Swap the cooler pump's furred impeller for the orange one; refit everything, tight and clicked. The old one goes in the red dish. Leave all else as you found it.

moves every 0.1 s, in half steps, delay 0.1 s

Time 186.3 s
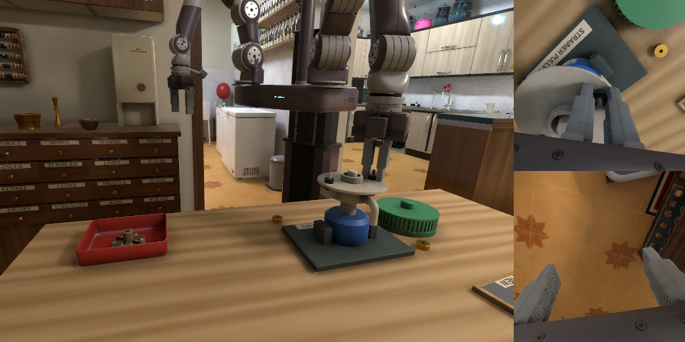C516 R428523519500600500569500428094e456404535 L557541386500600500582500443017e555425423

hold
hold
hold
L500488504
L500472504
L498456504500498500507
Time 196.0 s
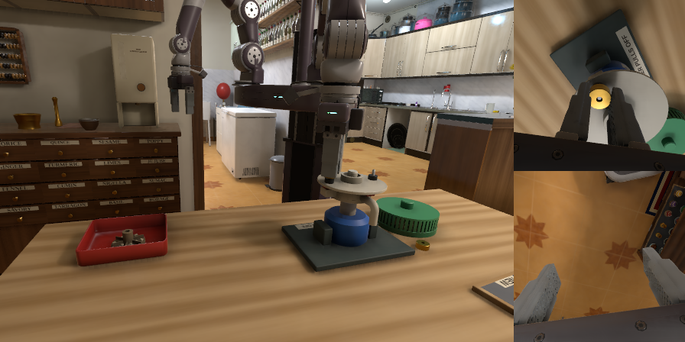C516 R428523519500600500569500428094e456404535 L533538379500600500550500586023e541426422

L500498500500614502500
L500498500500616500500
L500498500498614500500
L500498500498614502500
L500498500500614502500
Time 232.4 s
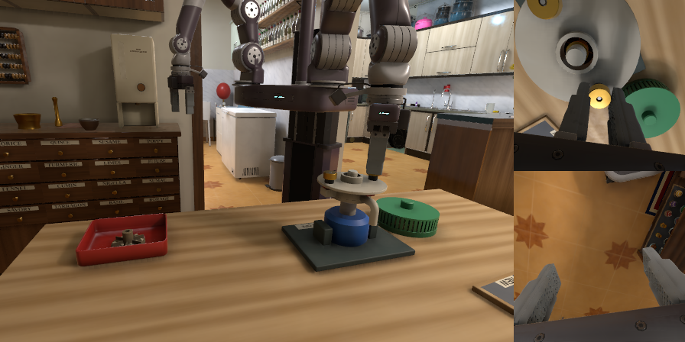C516 R428523519500600500569500428094e456404535 L557538386500600500544500590024e555423426

L500498500500616502500
L500498500500616502500
L500498500498616500500
L500498500498616500500
L500498500498616500500
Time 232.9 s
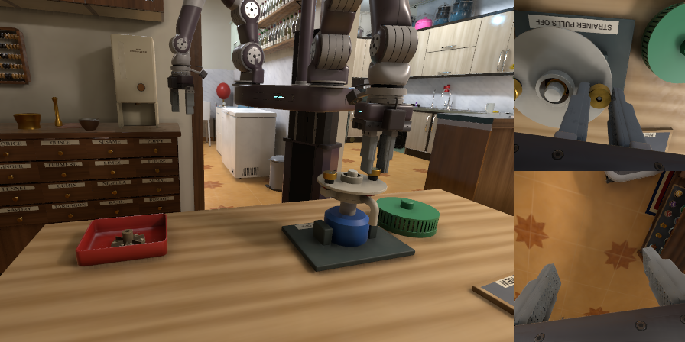C516 R428523519500600500569500428094e456404535 L557538386500600500600500508024e555423426

L500498500500614500500
L500498500500614500500
L500498500500614500500
L500498500498616502500
L500498500500616502500
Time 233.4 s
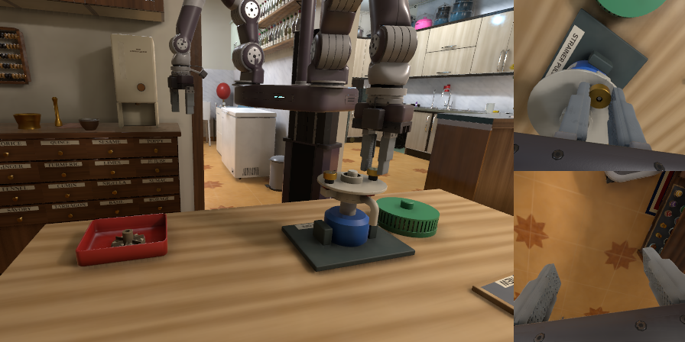C516 R428523519500600500569500428094e456404535 L557538386500600500558500418024e555423426

L500498500500614500500
L500498500500614500500
L500498500498614500500
L500498500498614500500
L500498500500616500500
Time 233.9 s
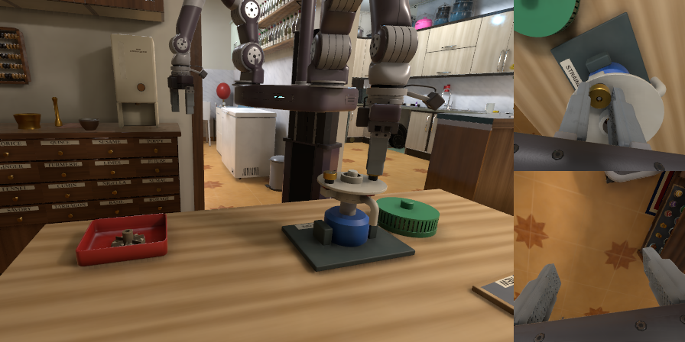C516 R428523519500600500569500428094e456404535 L557538386500600500459500409024e555423426

L500498500500614500500
L500498500498606500500
L500498500498570500500
hold
hold
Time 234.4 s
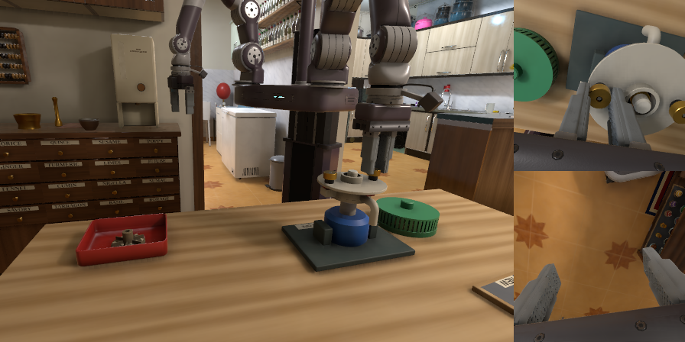C516 R428523519500600500569500428094e456404535 L557538386500600500405500468024e555423426

hold
L500498500500494500510
L500498500500482502509
L500498502500446502500
L500498504500408500500
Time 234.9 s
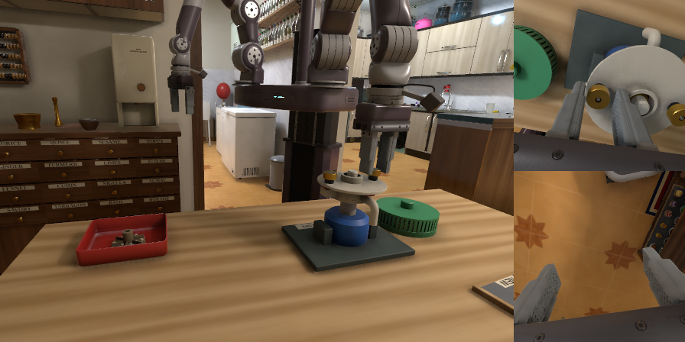C516 R428523519500600500569500428094e456404535 L557538386500600500408500460033e555423426

L500498504500388500500
L500498504500386500500
L500498502500386500500
L500498502500384500500
L500498502500384500500
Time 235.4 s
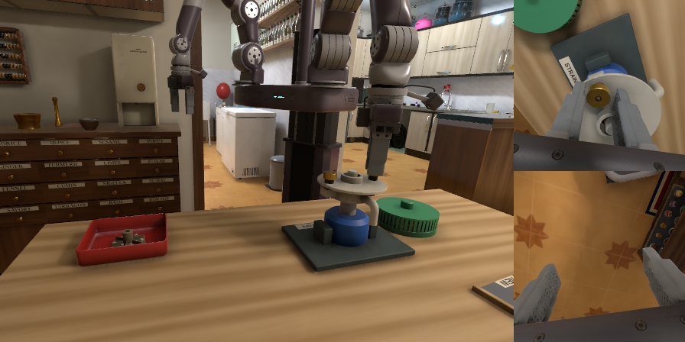C516 R428523519500600500569500428094e456404535 L557538386499600500484500401033e555423426

L500498504500386500500
L500498504500386500500
L500498502500386500500
L500498502502386500500
L500498502502384500500
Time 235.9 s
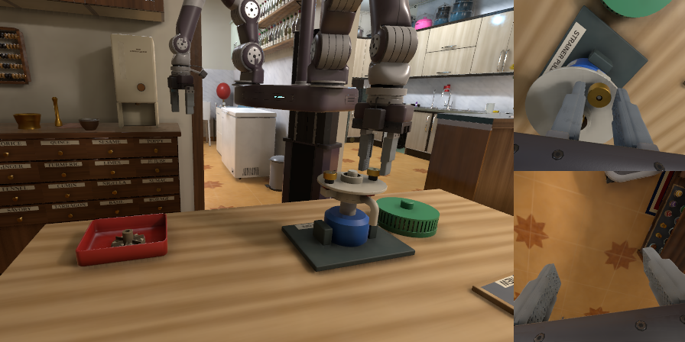C516 R428523519500600500569500428094e456404535 L557538386500600499577500436033e555423426

L500498502500384500500
L500498502500386500500
L502498502500386500500
L502498502500386500500
L500498502500386500500
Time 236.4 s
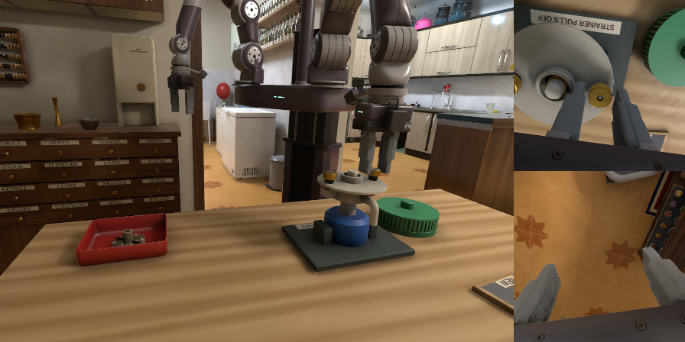C516 R428523519500600500569500428094e456404535 L557538386500600500594500534033e555423426

L500498504500386500500
L500498504500386500500
L500498502500386500500
L500496502500384500500
L500496502498394500467
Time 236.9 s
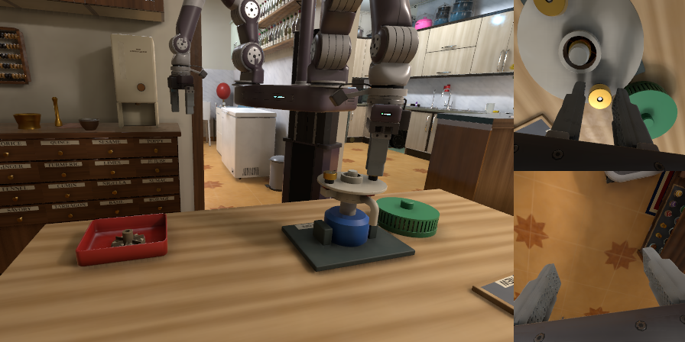C516 R428523519500600500569500428094e456404535 L557538386500600500519500598033e555423425

L500498502498438500500
L500498500500490500500
L500498500500548500500
L500498500500592500500
L500498500498612500500
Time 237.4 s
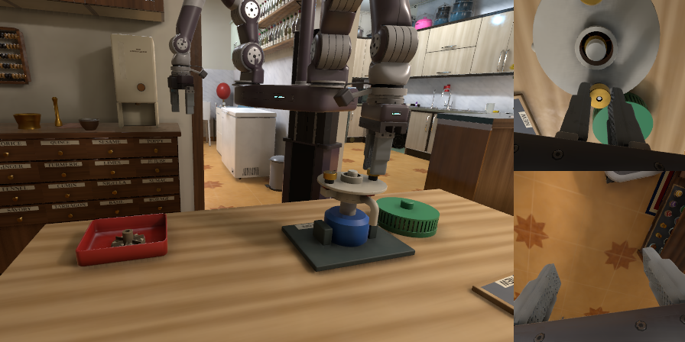C516 R428523519500600500569500428094e456404535 L557538386500600500504500600023e555423426

L500498500498616500500
L500498500498616500500
L500498500498616500500
L500500500500614500500
L500500500500614500500
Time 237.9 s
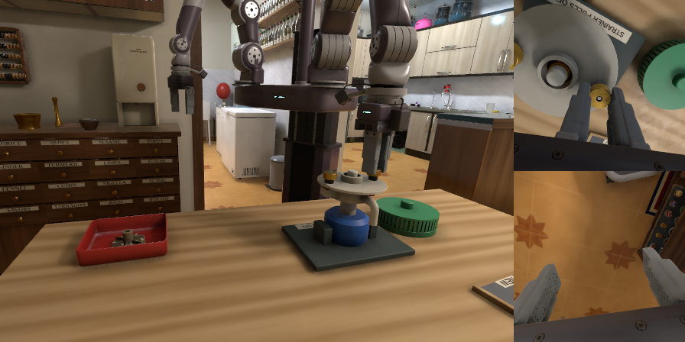C516 R428523519500600500569500428094e456404535 L557538386500600500588500547023e555423426

L500498500500614500500
L500498500500614500500
L500498500500614502500
L500498500500616502500
L500498500498616500500
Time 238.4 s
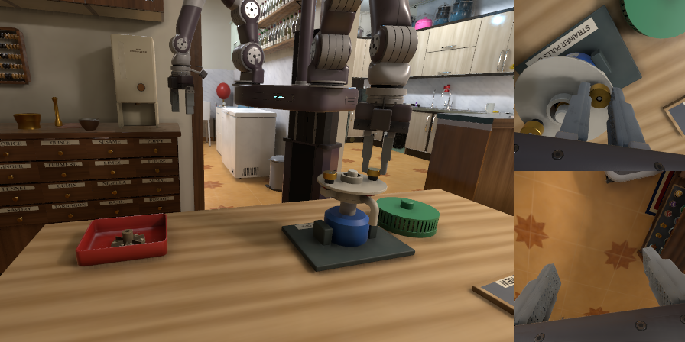C516 R428523519500600500569500428094e456404535 L557538386500600500585500448023e555423426

L500498500498614500500
L500498500500614500500
L500500500500614500500
L500500500500616500500
L500500500500614500500
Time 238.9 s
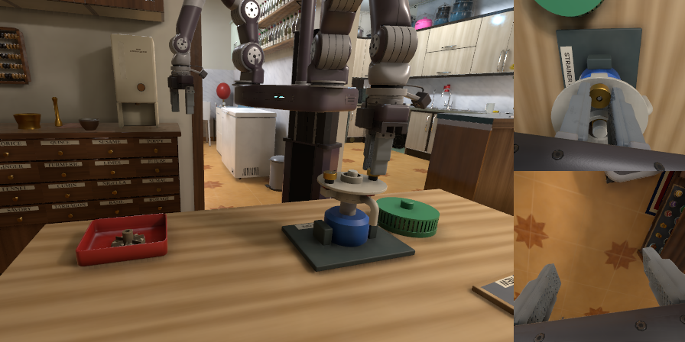C516 R428522519500600500569500428094e456404535 L557538386500600500499500400023e555423426

L500500500500614502500
L500498500500614502500
L500498500498616500500
L500498500498608500500
L500498502498570500500
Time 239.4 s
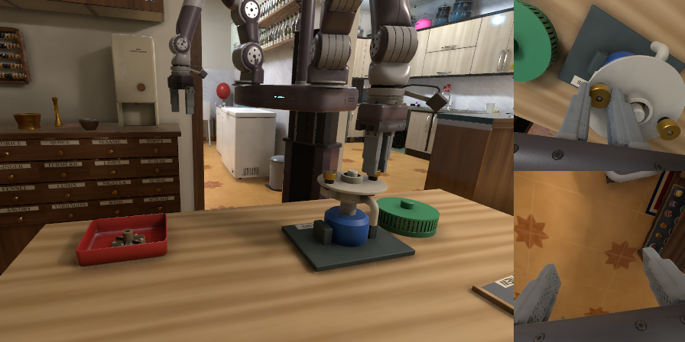C516 R428523519500600500569500428094e456404535 L557538386500600500414500450023e555423426

hold
hold
hold
L500498502500494500510
L500498502500482500500
L500498502500446500500
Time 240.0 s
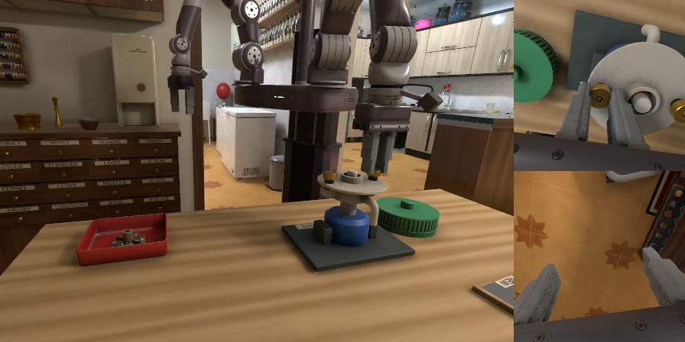C516 R428523519500600500569500428094e456404535 L557538386500600500406500467031e555423426

L500500502500408500500
L500498502500390500500
L500498502500386500500
L500498502500386500500
L500498502500384500500
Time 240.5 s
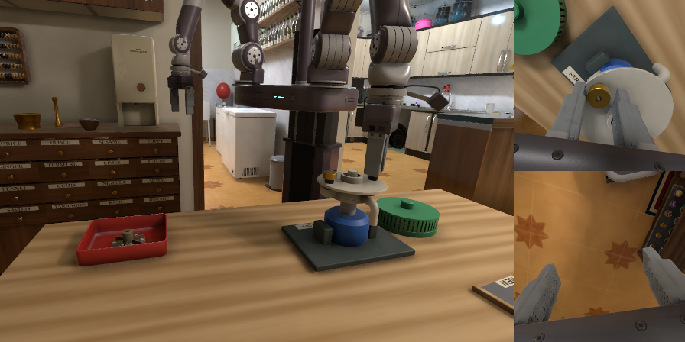C516 R428523519500600500569500428094e456404535 L557538386500600500455500411033e555423426

L500498502500384500500
L500498502500384500500
L500498502500386500500
L500498502500386500500
L500498504500386500500
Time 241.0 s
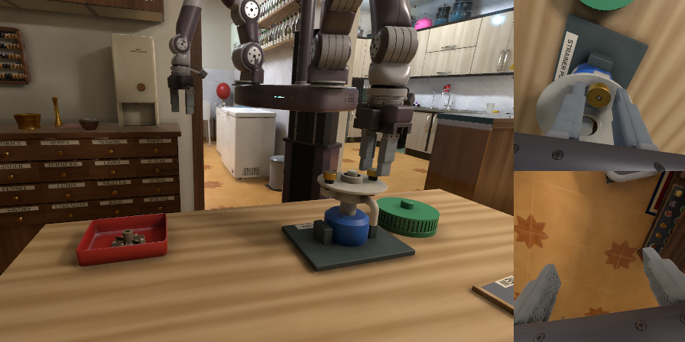C516 R428523519500600500569500428094e456404535 L557538386500600500554500416033e555423426

L502498504500386500500
L502498502500386500500
L500498502500386500500
L500498502500386500500
L500496502500386500500
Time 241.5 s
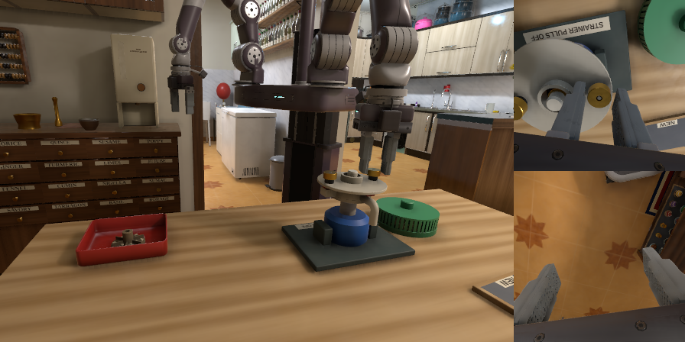C516 R428523519500600500569500428094e456404535 L557538386500600500600500504033e555423426

L500498502500384500500
L500498502500384500500
L500498504500386500500
L500498502500386500500
L500498502500386500500
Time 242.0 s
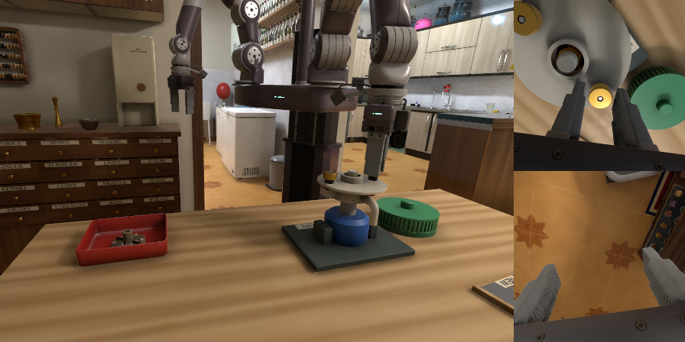C516 R428523519500600500569500428094e456404535 L557538386500600500547500588033e555423426

L500498502500386500500
L500498502500386500500
L500498502500384500500
L500498502498386500500
L502498504498394500467
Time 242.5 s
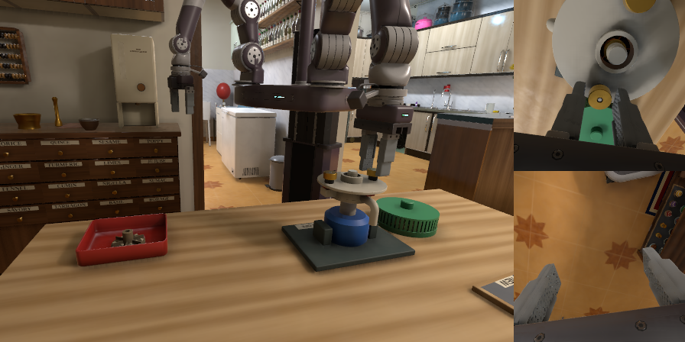C516 R428523519500600500569500428094e456404535 L557538386500600500449500586033e555423425

L502496504500438500500
L500496502500484500500
hold
hold
hold
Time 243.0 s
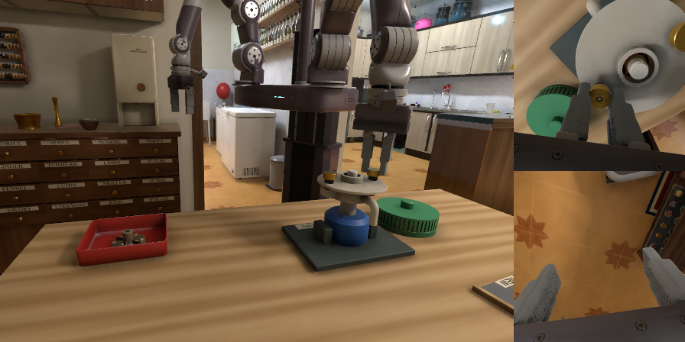C516 R428522519500600500569500428094e456404535 L557538386499600500415500553023e555423426

hold
L500498502500548500500
L500498502500594500500
L500498502500614500500
L500498502500614500500
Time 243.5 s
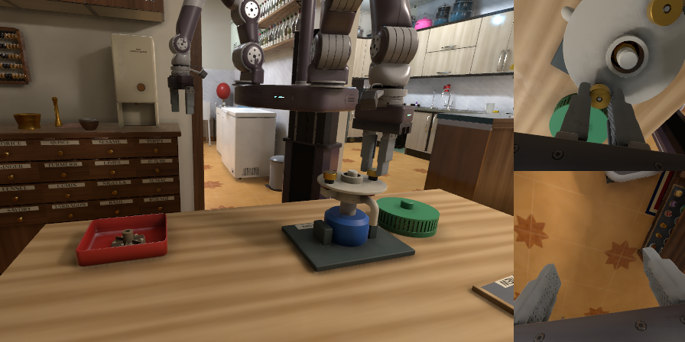C516 R428522519500600500569500428094e456404535 L557538386500600500445500584023e555423426

L500498502498614500500
L500498500498614500500
L500498500498614500500
L500498500498614500500
L500498500498616500500
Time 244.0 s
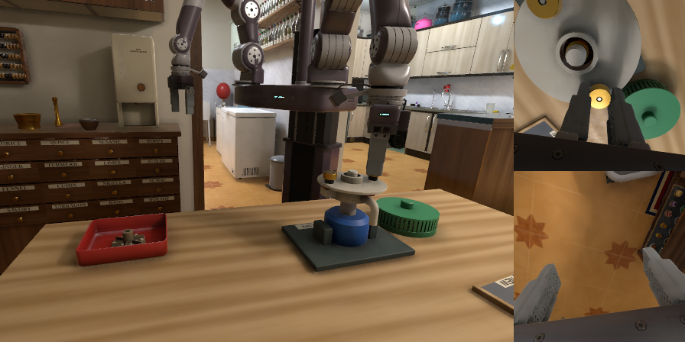C516 R428523519500600500569500428094e456404535 L557538386500600500544500590023e555423425

L500498500498616500500
L500498500500614500500
L500498500500614502500
L500498500500614502500
L500498500498614502500
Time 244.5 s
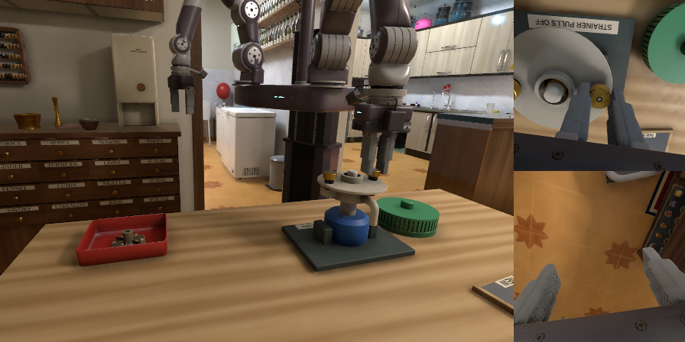C516 R428523519500600500569500428094e456404535 L557538386500600500600500508023e555423425

L500498500498614500500
L500498500500612500500
L500498500500592500500
L500496500500570500500
L500496500500560500500
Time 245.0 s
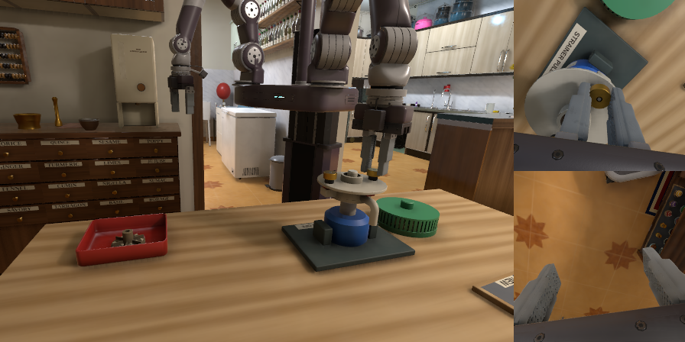C516 R428523519500600500569500428094e456404535 L557538386500600500566500425023e555423425

L500496500500558500500
L500496500500558500500
L500498500500558502500
L500498500500558502500
L500496500500558500500
